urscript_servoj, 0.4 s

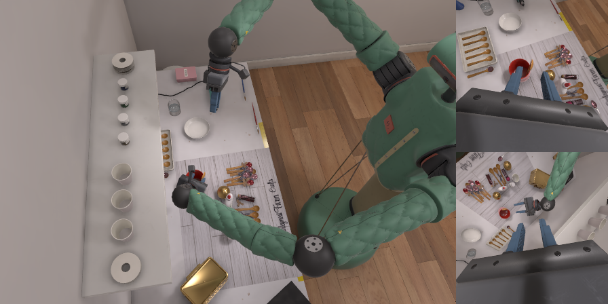R joints 129 40 -114 97 -53 62 -109, 817 -113 1416, 19 44 -88, 35 80 48, 31. L joints 92 20 -113 67 -30 60 -100, 902 -55 1014, -29 -65 -70, -86 50 -11, 38. Torso joints 783. Camera 906 575 2304, -10 -49 -86, -99 16 2
servoj([2.2546, 0.7037, -1.9978, 1.6975, -0.9183, 1.0736, -1.8949]) # right
rq_move(184) # right
servoj([1.6041, 0.3431, -1.9763, 1.1756, -0.5254, 1.0536, -1.7373]) # left
rq_move(166) # left
set_torso([0.783])

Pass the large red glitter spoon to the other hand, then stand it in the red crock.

halt
